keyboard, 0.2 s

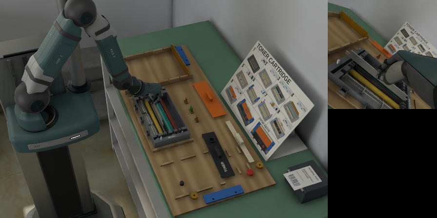R -48 1284 1328, 6 99 13, 92 -10 39, 0, tips 16 42 123, 24 53 125, 6 52 124. Base. Camera 1386, 0 71 71, 100 0 0

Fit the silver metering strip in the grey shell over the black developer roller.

B 9 0 0.0
